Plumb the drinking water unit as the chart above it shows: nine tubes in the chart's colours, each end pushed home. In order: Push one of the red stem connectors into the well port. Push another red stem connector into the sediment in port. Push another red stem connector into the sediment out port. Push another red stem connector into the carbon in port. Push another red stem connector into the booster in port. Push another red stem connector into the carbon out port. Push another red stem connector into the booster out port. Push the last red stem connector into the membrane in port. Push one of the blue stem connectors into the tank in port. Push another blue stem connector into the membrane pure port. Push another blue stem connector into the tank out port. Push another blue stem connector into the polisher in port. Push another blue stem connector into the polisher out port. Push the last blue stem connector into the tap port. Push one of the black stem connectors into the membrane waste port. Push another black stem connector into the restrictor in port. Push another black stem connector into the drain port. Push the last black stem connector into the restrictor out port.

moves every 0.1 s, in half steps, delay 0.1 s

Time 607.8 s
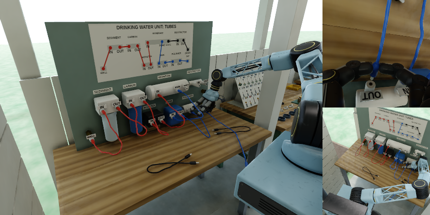C524 R581642549473596499427479435009t500482657i530625656m500514659r470626656e673536470

R492500516504494498500
R494500513
R493500512
R494500510
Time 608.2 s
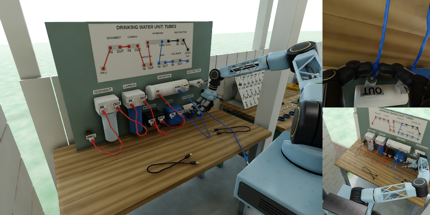C524 R580642552474597500429481433009t500482657i530625656m500514659r470626656e671537471

hold
hold
hold
R494500506502500501500
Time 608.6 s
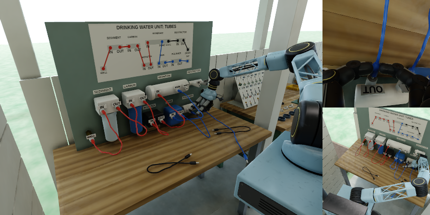C524 R579642553474597500429481433009t500482657i530625656m500514659r470626656e670537472

R491500511503500502500
R489500514502502504500
R491500515502502504500
R490498517
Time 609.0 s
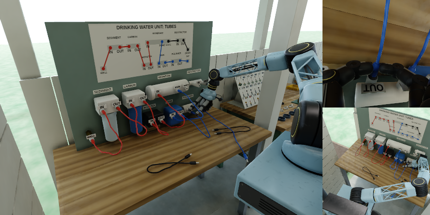C524 R579642554473596501429480433009t500482657i530625656m500514659r470626656e670538472

R487500518503500502500
R488500516
R491500511
hold
